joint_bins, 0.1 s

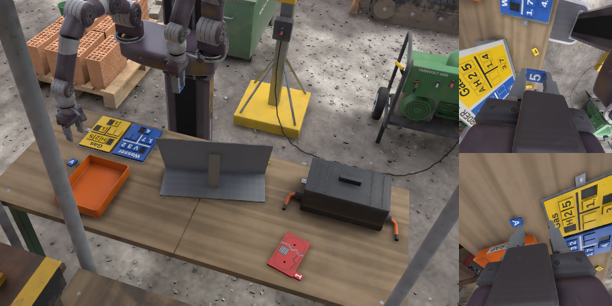R joints 3 51 18 79 -1 32 97, 513 -216 103, -1 0 -100, -99 17 1, 50. L joints -9 -5 22 125 -1 38 -80, 314 151 299, -1 1 -100, -100 0 1, 37. Torso joints 843. Base. Camera 1566 722 1270, -69 -20 -69, -31 95 5

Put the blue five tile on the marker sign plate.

127 144 121 110 128 136 129 135 115 142 131 128 128 112 141 70 128 128 128 128
